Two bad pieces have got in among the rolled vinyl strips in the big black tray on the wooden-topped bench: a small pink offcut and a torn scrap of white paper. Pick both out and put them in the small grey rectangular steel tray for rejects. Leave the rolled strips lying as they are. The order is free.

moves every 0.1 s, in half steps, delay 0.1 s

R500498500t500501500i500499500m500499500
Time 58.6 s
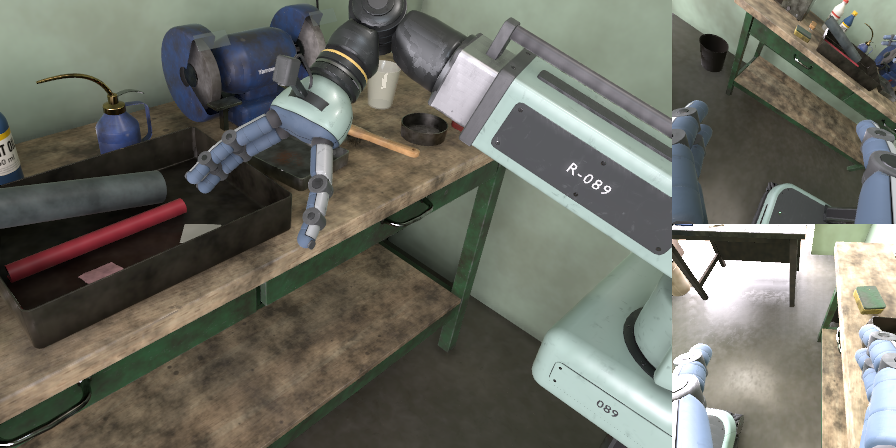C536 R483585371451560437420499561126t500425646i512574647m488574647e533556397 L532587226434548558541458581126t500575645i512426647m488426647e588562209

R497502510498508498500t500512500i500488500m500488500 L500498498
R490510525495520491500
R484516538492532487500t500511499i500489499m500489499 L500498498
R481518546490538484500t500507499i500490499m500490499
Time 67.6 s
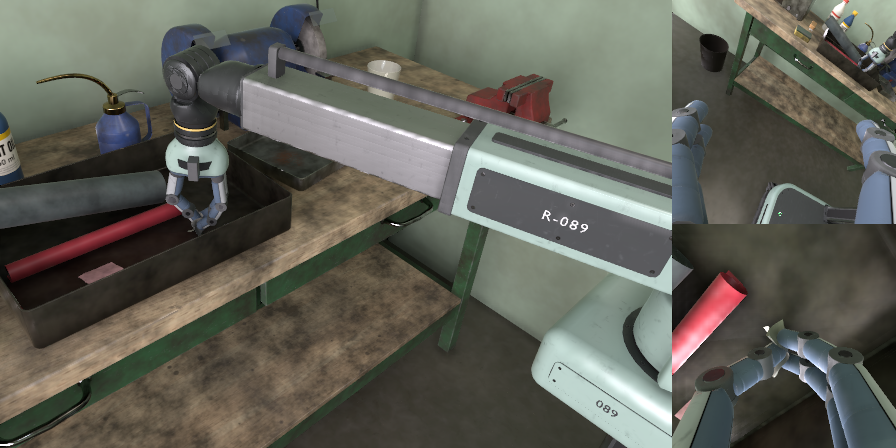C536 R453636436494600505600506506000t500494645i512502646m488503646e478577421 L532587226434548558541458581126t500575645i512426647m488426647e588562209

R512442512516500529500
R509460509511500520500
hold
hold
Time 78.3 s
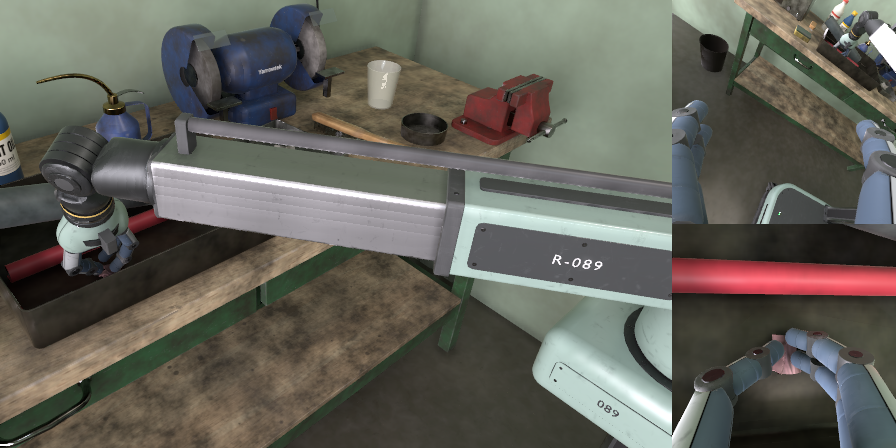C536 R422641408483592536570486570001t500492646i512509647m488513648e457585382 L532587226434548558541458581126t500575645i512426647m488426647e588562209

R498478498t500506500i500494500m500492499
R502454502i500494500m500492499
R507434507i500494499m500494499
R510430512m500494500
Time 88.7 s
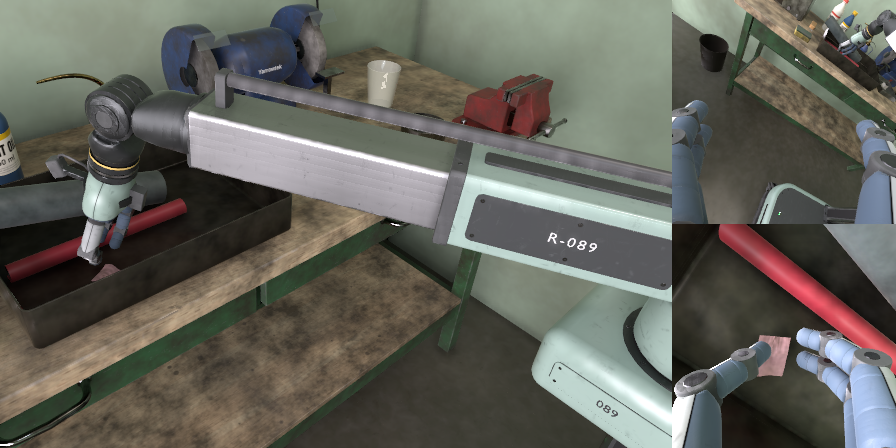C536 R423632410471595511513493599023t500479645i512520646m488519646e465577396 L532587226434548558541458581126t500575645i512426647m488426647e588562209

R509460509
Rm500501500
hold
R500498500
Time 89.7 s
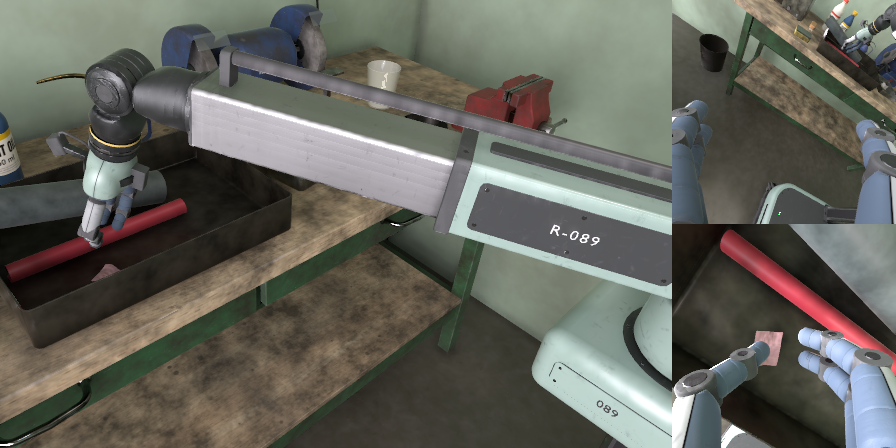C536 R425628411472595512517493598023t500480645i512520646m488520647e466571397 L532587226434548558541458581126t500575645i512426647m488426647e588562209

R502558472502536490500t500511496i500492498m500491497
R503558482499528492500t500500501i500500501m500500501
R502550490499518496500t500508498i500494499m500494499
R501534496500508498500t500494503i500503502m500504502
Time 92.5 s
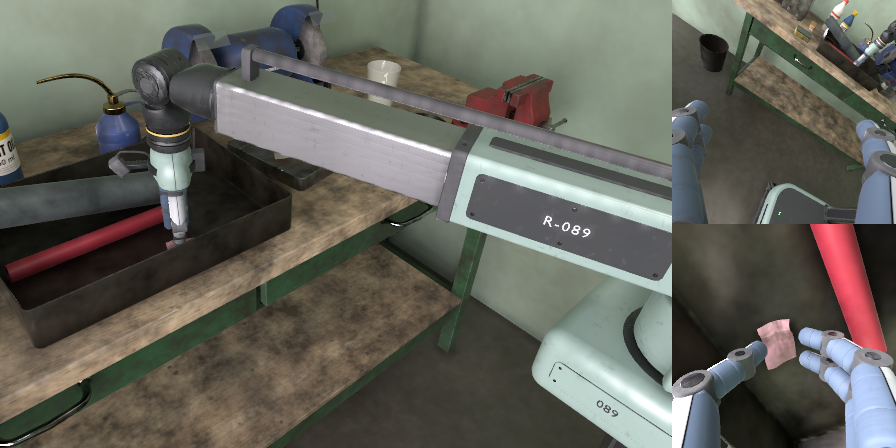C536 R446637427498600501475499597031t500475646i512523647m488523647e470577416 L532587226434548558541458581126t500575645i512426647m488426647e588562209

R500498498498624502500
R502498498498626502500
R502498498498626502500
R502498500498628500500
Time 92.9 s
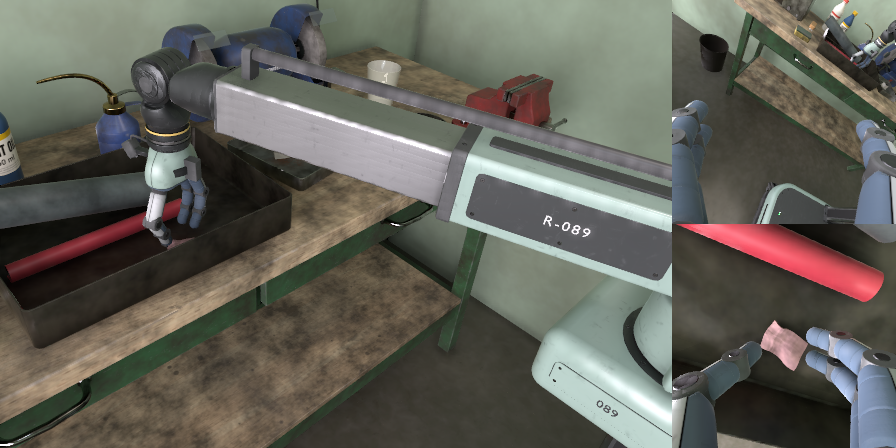C536 R446637427498600501548501588039t500471646i512528647m488528647e470577416 L532587226434548558541458581126t500575645i512426647m488426647e588562209

R500498500498620500500
R500498498498584500500
hold
R500496498500512500500
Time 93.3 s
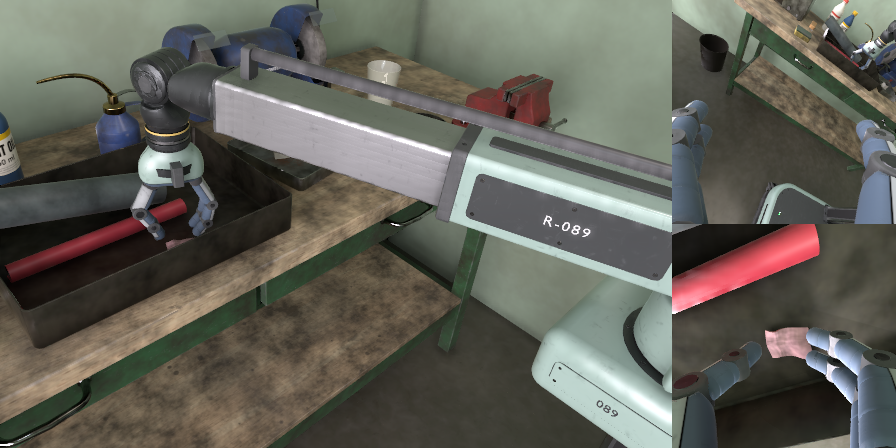C536 R446637427498600501591501541039t500471646i512528647m488528647e470577416 L532587226434548558541458581126t500575645i512426647m488426647e588562209

hold
hold
R507508497500486500500t500497500i500503500m500503500
R513516496502474498500
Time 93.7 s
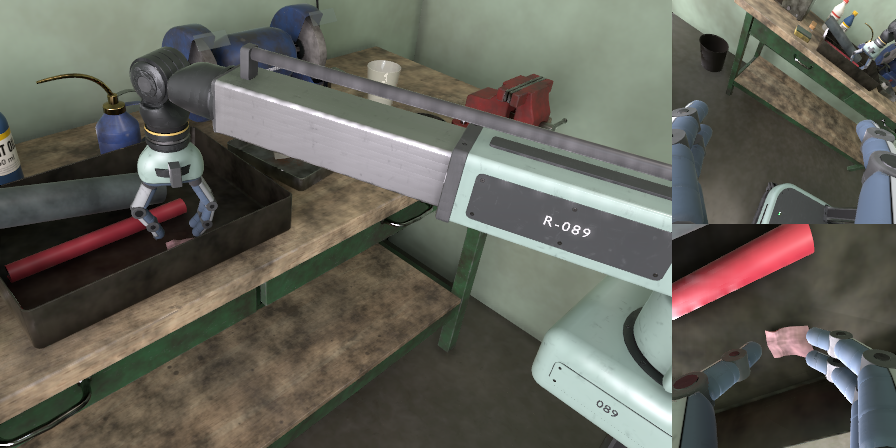C536 R446637427498600501592501539039t500471646i512528647m488528647e470576416 L532587226434548558541458581126t500575645i512426647m488426647e588562209

R515524496502470498500t500497500m500503500
R511526496502476498500
R507522497500486498500
R502514498
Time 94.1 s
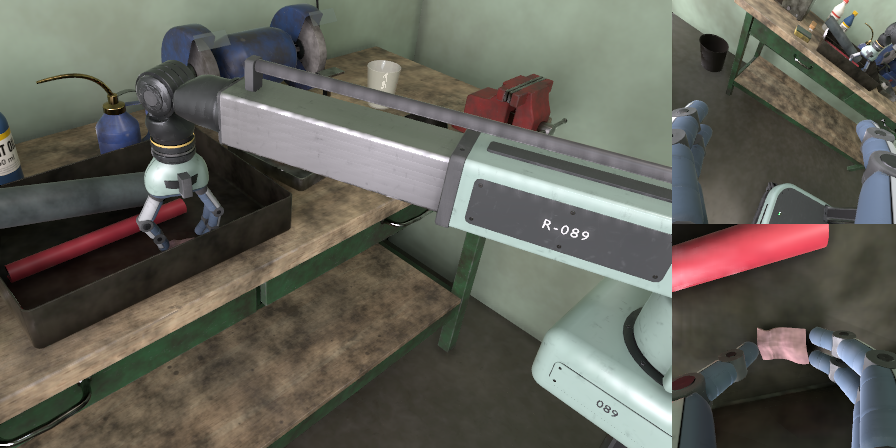C536 R448642426499600502584500554045t500468646i512530647m488531647e471581415 L532587226434548558541458581126t500575645i512426647m488426647e588562209

R500506500500498500500
R500504500
Rt500505500i500495500m500495500
hold
hold
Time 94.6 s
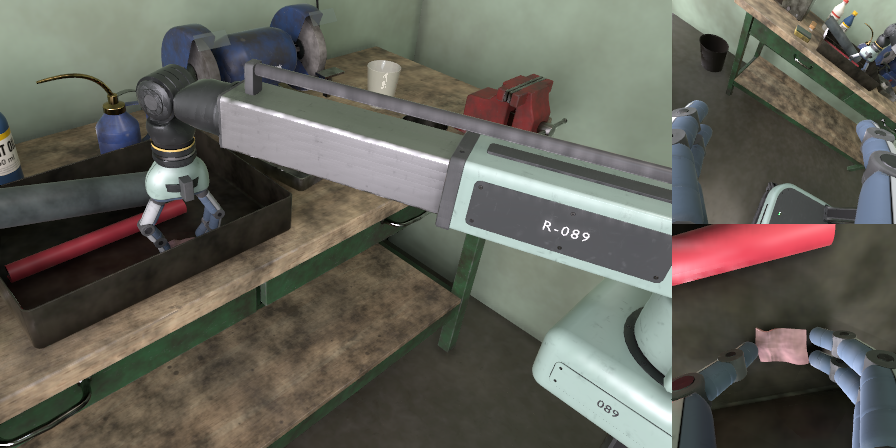C536 R448642426499600501583500555045t500468645i512530647m488530646e471581415 L532587226434548558541458581126t500575645i512426647m488426647e588562209

Rt500505500i500495500m500496500
Rt500505500i500495500m500496500
Rt500505500i500495500m500496500
Rt500505500i500495500m500496500
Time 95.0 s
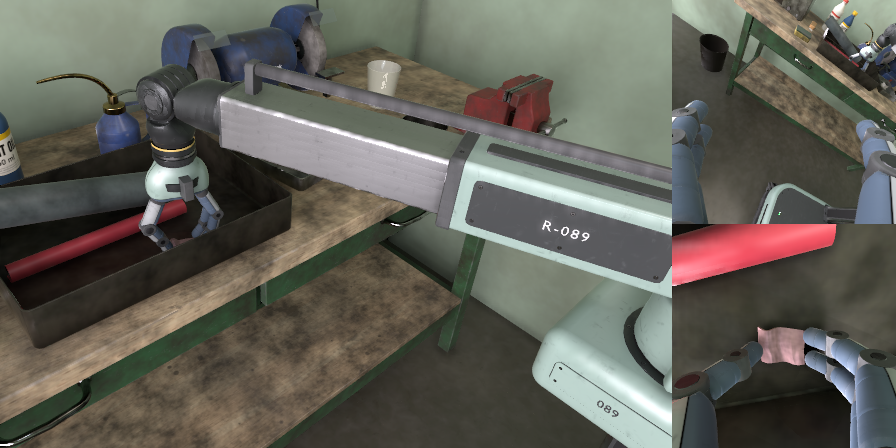C536 R448642426499600501583500555035t500473646i512524647m488526646e471581415 L532587226434548558541458581126t500575645i512426647m488426647e588562209

Rt500505500i500495500m500496500
Rt500505500i500495500m500496500
Rt500505500i500495500m500499500
Rt500505500i500495500m500502500
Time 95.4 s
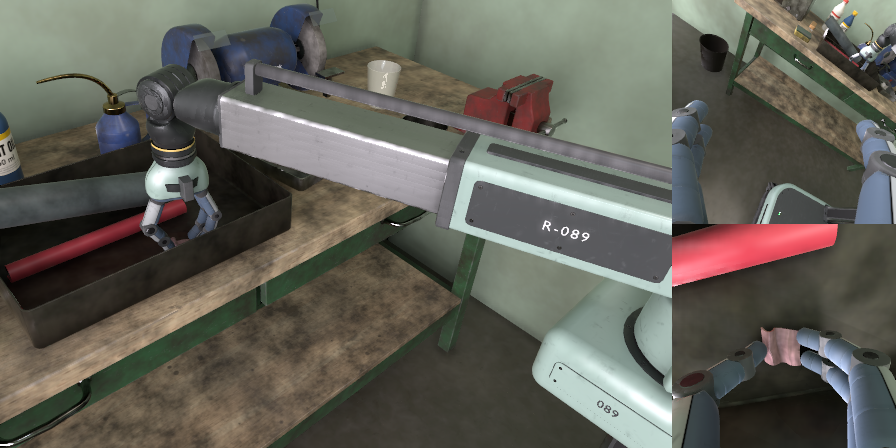C536 R448642426499600501583500555025t500477646i512518647m488522646e471581415 L532587226434548558541458581126t500575645i512426647m488426647e588562209

Rt500505500i500495500
Rt500501500i500495500
Ri500495500
Rt500499500i500495500
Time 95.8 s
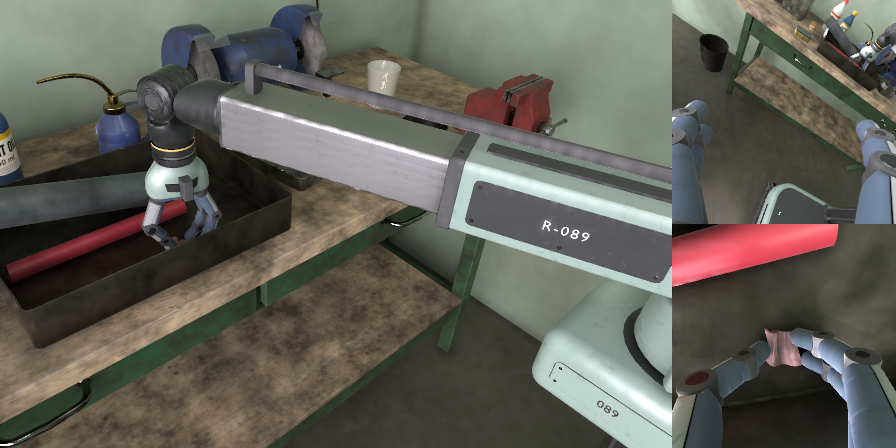C536 R448642426499600501583501555021t500480646i512513647m488524646e471581415 L532587226434548558541458581126t500575645i512426647m488426647e588562209

Ri500495500
Ri500495500
Ri500495500
Ri500495500
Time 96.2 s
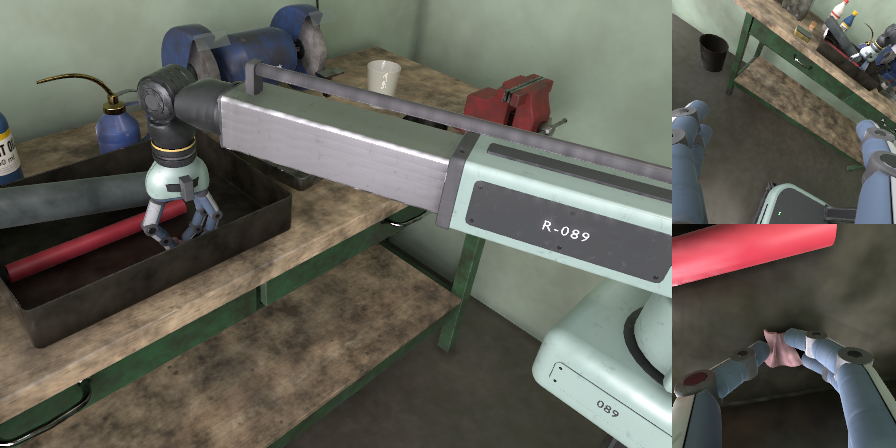C536 R448642426499600501583500555020t500479646i512507647m488524646e471581415 L532587226434548558541458581126t500575645i512426647m488426647e588562209

Ri500495500
Rt500501500i500497500
Rt500504499i500498499m500498500
Rt500508498i500496498m500495499
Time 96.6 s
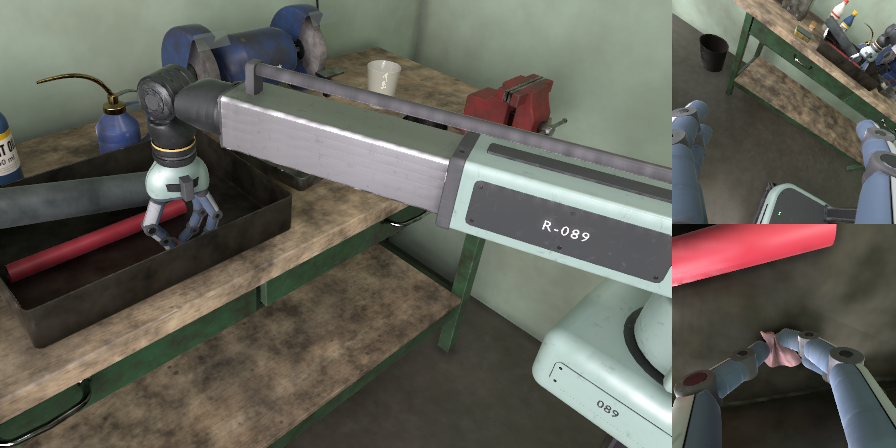C536 R448642426499600501583500555017t500478646i512503647m488524646e471581415 L532587226434548558541458581126t500575645i512426647m488426647e588562209

Rt500510497i500495497m500493499
hold
Rt500506498i500496498m500495499
Ri500495498
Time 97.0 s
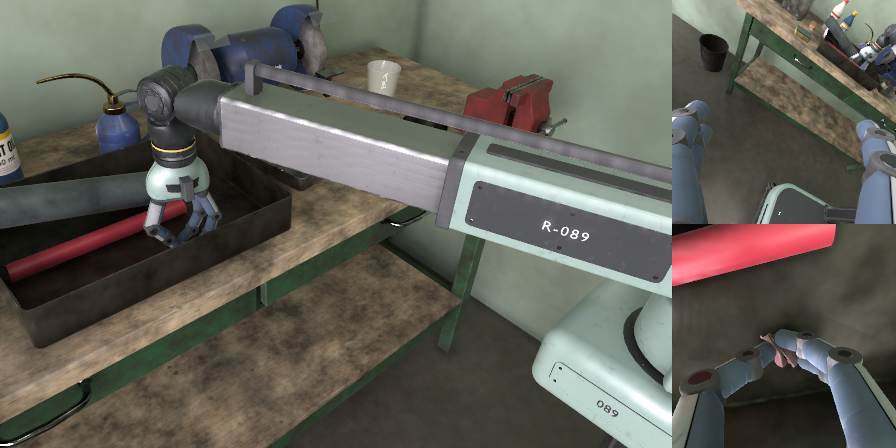C536 R448642426499600501583500555008t500485644i512501645m488519645e471581415 L532587226434548558541458581126t500575645i512426647m488426647e588562209

R500500498
Rm500498500
hold
Rt500505499
Ri500494498
hold
Rt500506498m500499500
Ri500493498
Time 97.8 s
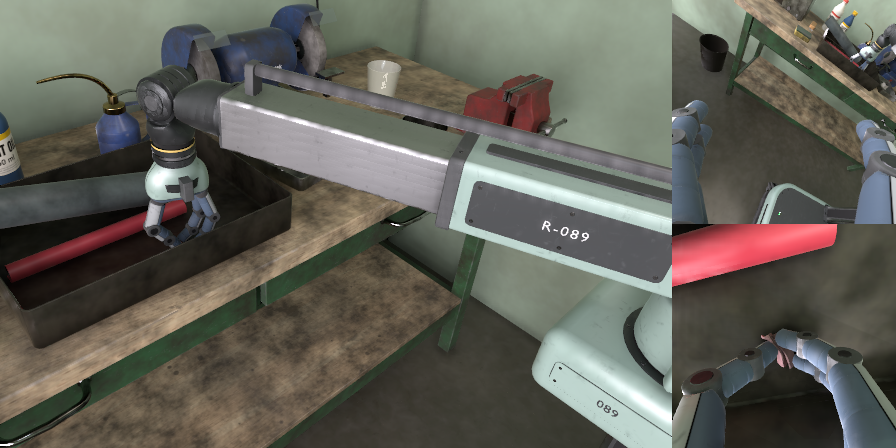C536 R448642426499600502583500555004t500486645i512501646m488514645e471581415 L532587226434548558541458581126t500575645i512426647m488426647e588562209

hold
Rm500499500
Ri500493497
Rt500507498m500499500
hold
Rm500499500
hold
Rm500499500
hold
R502498500
R502486500502500502500
R502468500505500509500t500506498
R506450503509500520500t500505498i500494497m500501500
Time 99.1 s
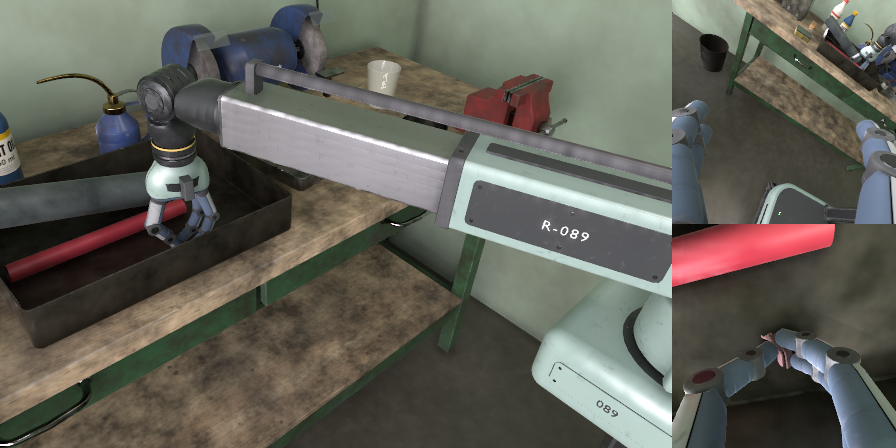C536 R448641426498600502583500555003t500486645i512501647m488513645e472581415 L532587226434548558541458581126t500575645i512426647m488426647e588562209

R509438505512500528500
R511438510514500530500
R510442512514500528500
R507460509509500520500
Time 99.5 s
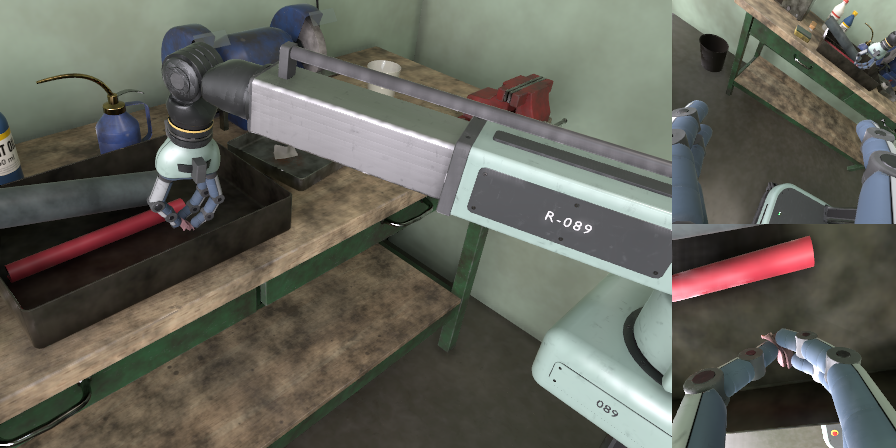C536 R449631428482598509583510556004t500486645i512501647m488514645e481574412 L532587226434548558541458581126t500575645i512426647m488426647e588562209

hold
hold
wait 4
R502500498
hold
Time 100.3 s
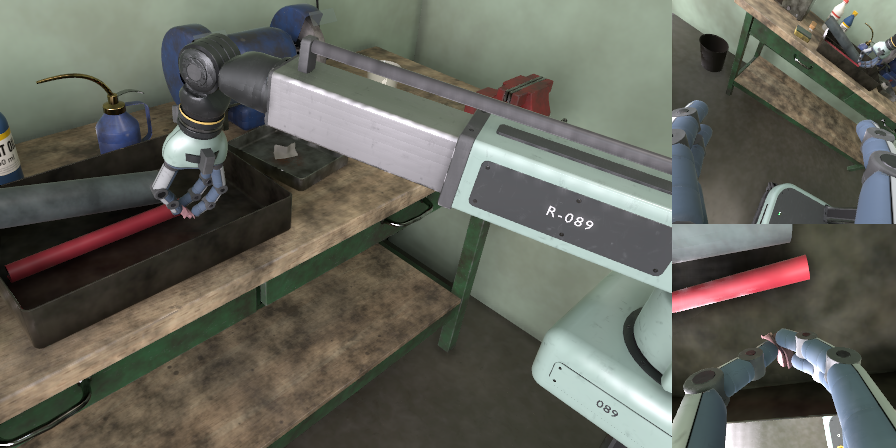C536 R449627429476596512582513556004t500486645i512501647m488514645e486571411 L532587226434548558541458581126t500575645i512426647m488426647e588562209

hold
hold
R513478522502500500500
R528460545504498499500
R546444572506498499500
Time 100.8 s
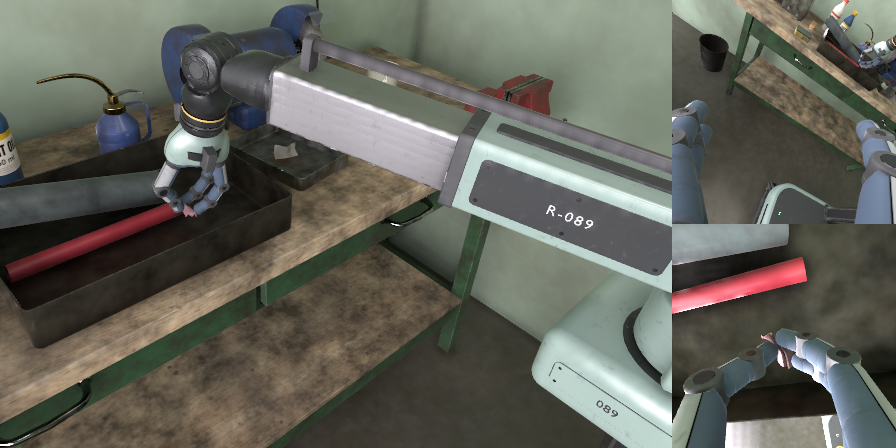C536 R451625432476596513582512556004t500486645i512501647m488514645e488569413 L532587226434548558541458581126t500575645i512426647m488426647e588562209

R556442585509496497500
R562450596511496496500
R563460603511496496500
R565474605511496496500
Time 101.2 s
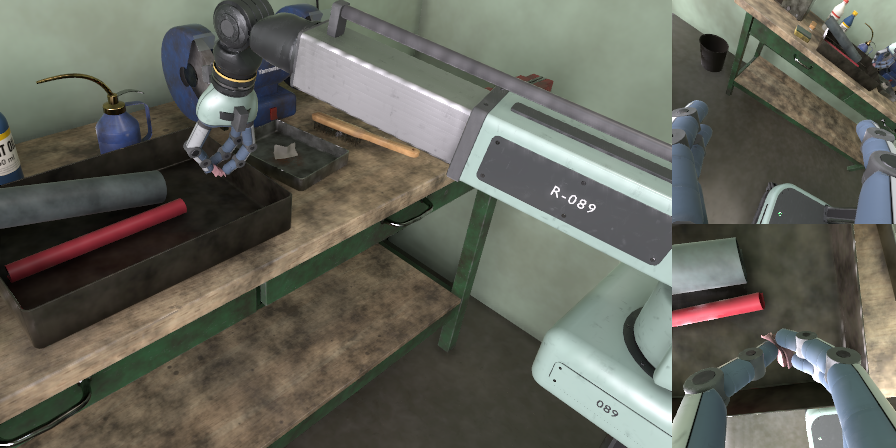C536 R460617447478596517581508559004t500486645i512501647m488514645e494563421 L532587226434548558541458581126t500575645i512426647m488426647e588562209

R567486607511496496500
R567498607511494496500
R567510605511494496500
R563526603511496496500
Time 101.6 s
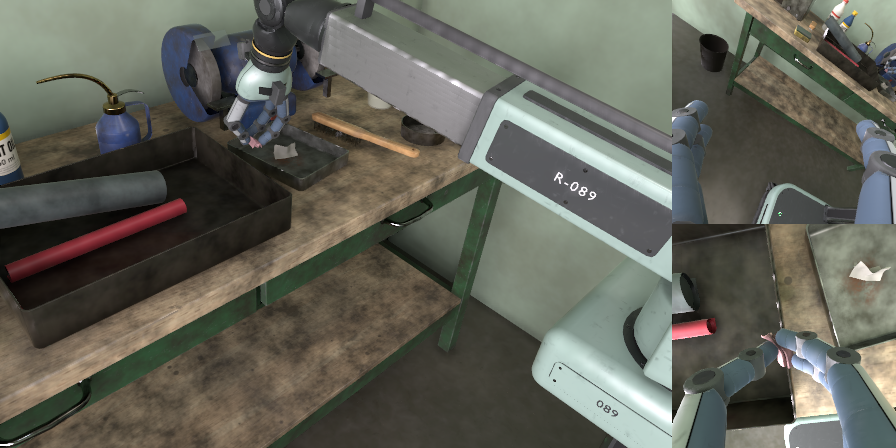C536 R472615466479595522579503561004t500486645i512501647m488514645e503560435 L532587226434548558541458581126t500575645i512426647m488426647e588562209

R562542598511496496500
R557562590511496496500
R551576579510496498500
R541586563
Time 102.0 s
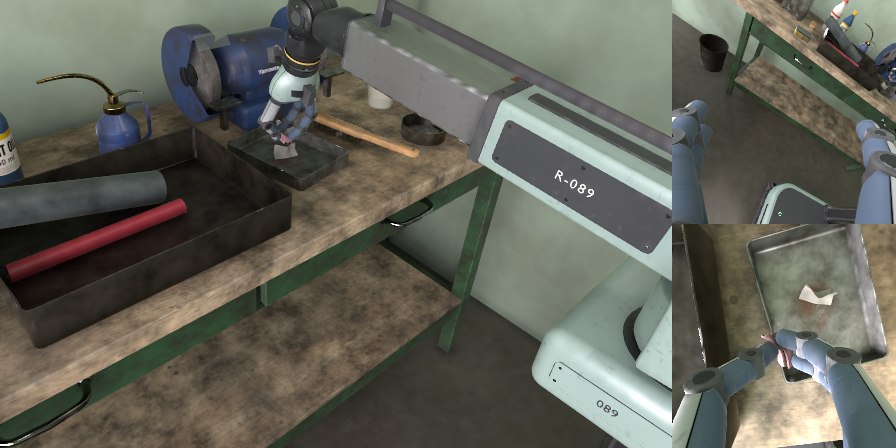C536 R483624484481594528577497564004t500486645i512501647m488514645e511567448 L532587226434548558541458581126t500575645i512426647m488426647e588562209

R531584547
R518568529
R510548514
R504524503t500500499i500502500m500503501
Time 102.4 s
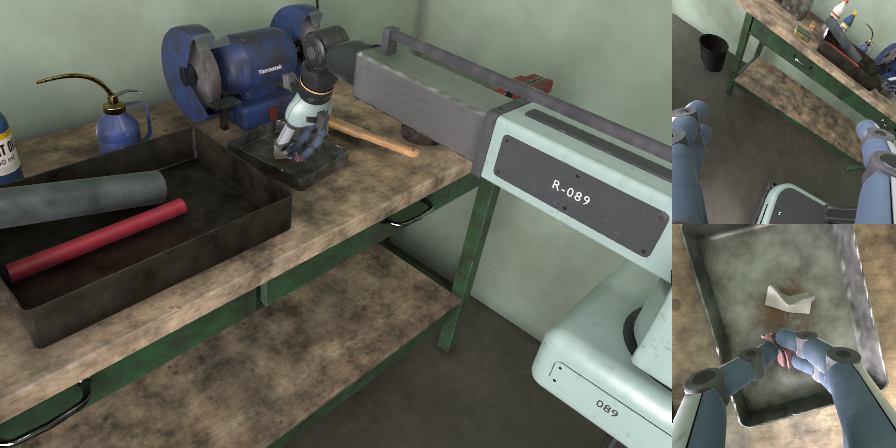C536 R489639492481594529577495564004t500486645i512501647m488514645e517582455 L532587226434548558541458581126t500575645i512426647m488426647e588562209

Rt500491501i500517501m500510502
Rt500484501i500523500m500514502
R500498498t500485501m500512501
Ri500516499
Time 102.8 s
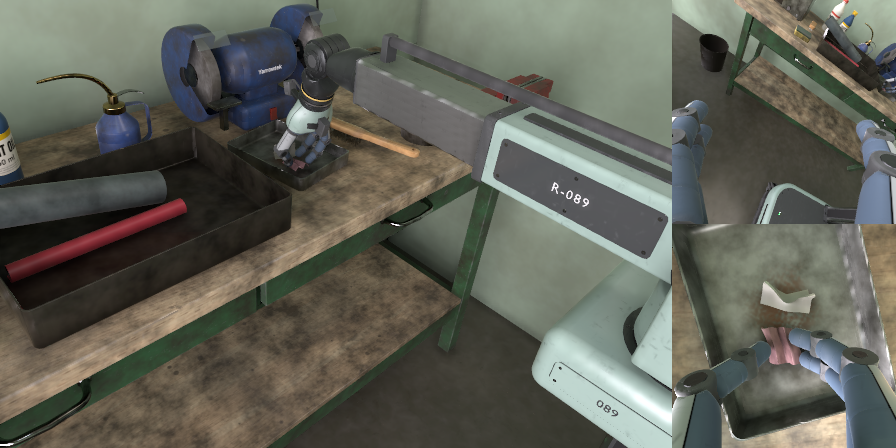C536 R489640492481594530577495564026t500476645i512517647m488524647e517583455 L532587226434548558541458581126t500575645i512426647m488426647e588562209

hold
hold
Ri500503500
hold
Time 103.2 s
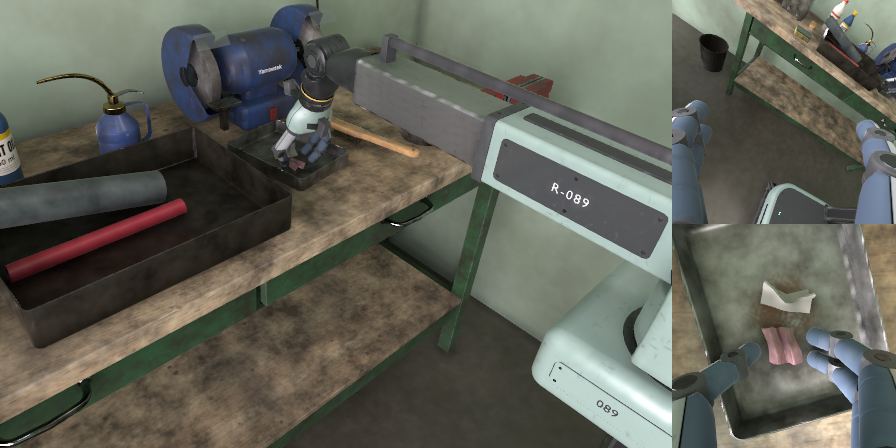C536 R489640492481594530577495564041t500470645i512528646m488529647e517583455 L532587226434548558541458581126t500575645i512426647m488426647e588562209

hold
R502476498t500491500i500509500m500509500
R503454494
R510426487i500508500
R517410478498500502500
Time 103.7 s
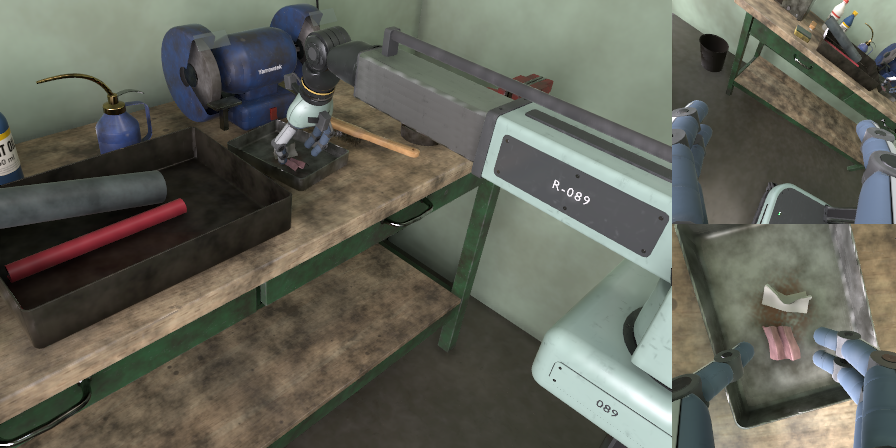C536 R489636492481594530577495564055t500463645i512535646m488535647e517580455 L532587226434548558541458581126t500575645i512426647m488426647e588562209

R530404464
R539406453497500504500
R547414446497500504500
R547420446495500503500
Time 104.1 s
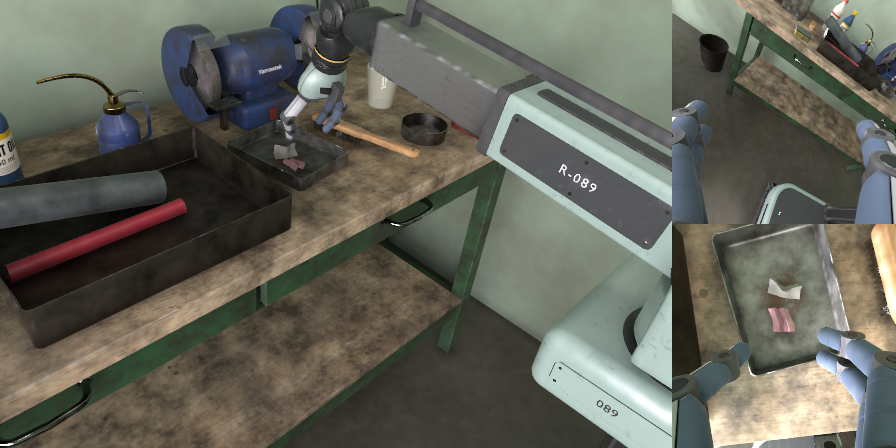C536 R494619486480594529577497564059t500461645i512538646m488537647e522567450 L532587226434548558541458581126t500575645i512426647m488426647e588562209

R539434453495500503500
R532450464
R519472479
R508486489
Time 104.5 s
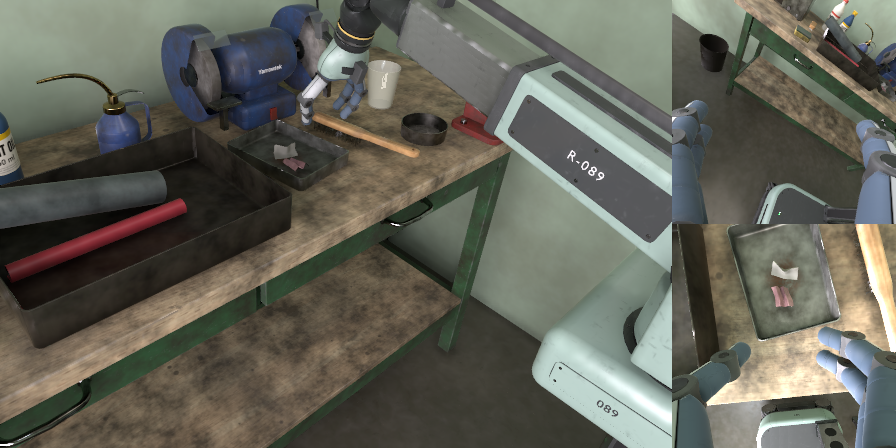C536 R502608477478594527577500564059t500461645i512538646m488537647e531556442 L532587226434548558541458581126t500575645i512426647m488426647e588562209

R501496496
hold
hold
hold
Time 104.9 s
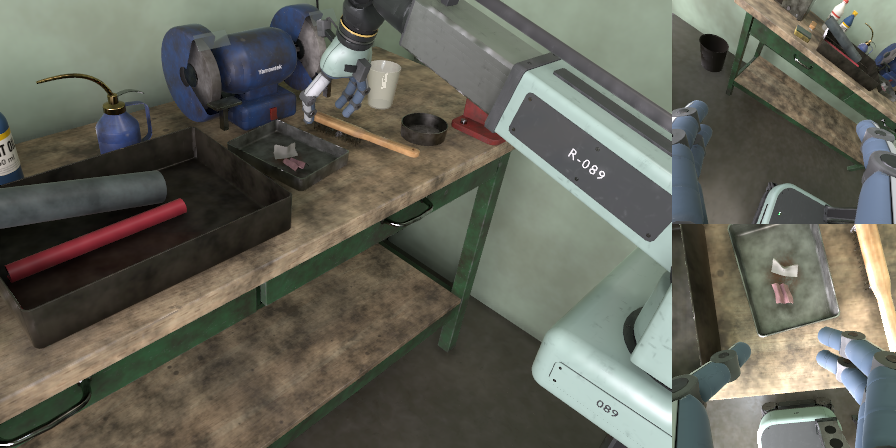C536 R502608477478594526577500564059t500461645i512538646m488537647e531556442 L532587226434548558541458581126t500575645i512426647m488426647e588562209

hold
hold
hold
hold
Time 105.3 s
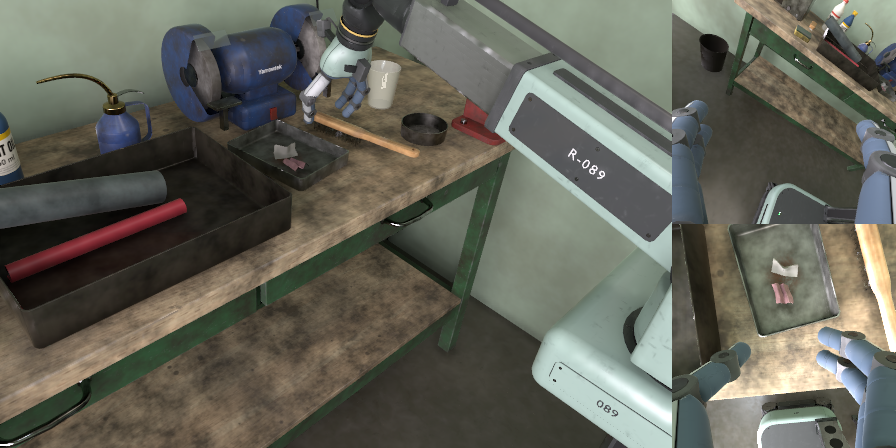C536 R502608477478594526577500564059t500461645i512538646m488537647e531556442 L532587226434548558541458581126t500575645i512426647m488426647e588562209

done
